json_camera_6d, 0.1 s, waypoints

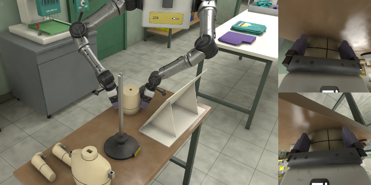R -127 55 1497, 35 79 50, -2 -53 85, 94. L 22 54 1509, -41 78 47, 2 53 -85, 94. Base. Camera 877, 3 -85 -53
{"right": {"position": [-0.127, 0.055, 1.497], "rotation": [-0.935, 0.310, 0.173, -0.017, -0.525, 0.851], "gripper": 0.094}, "left": {"position": [0.022, 0.054, 1.509], "rotation": [0.910, 0.340, 0.237, 0.024, 0.528, -0.849], "gripper": 0.094}, "base": [0.000, 0.000, 0.000]}

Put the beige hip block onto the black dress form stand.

{"right": {"position": [-0.118, 0.006, 1.466], "rotation": [-0.932, 0.317, 0.176, -0.018, -0.524, 0.851], "gripper": 0.094}, "left": {"position": [0.018, 0.005, 1.478], "rotation": [0.907, 0.339, 0.248, 0.035, 0.527, -0.849], "gripper": 0.094}, "base": [0.000, 0.000, 0.000]}
